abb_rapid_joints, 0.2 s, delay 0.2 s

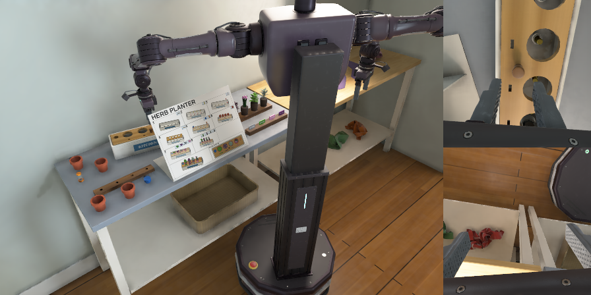R joints 68 100 -91 127 -69 -10 71, 277 -400 198, 0 0 -100, -70 72 0, 110. L joints 85 95 -113 83 -62 3 3, 303 609 150, 0 0 -100, 97 25 0, 36. Torso joints 871. Base. Camera -1107 422 985, 80 -8 -59, -13 -99 -4
T_ROB_R: MoveAbsJ [68.4,100.2,-91.5,127.2,-69.5,-10.5,70.9], vmax, fine, tool0;
T_ROB_R: g_MoveTo 110.0;
T_ROB_L: MoveAbsJ [84.9,95.5,-112.5,83.2,-62.3,3.5,2.9], vmax, fine, tool0;
T_ROB_L: g_MoveTo 35.8;
Set_torso [870.5];
Set_base [0.0,0.0,0.0];

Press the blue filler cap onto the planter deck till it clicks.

T_ROB_L: MoveAbsJ [85.2,96.1,-111.6,83.5,-63.3,3.5,2.3], vmax, fine, tool0;
Set_base [-0.1,0.2,0.0];
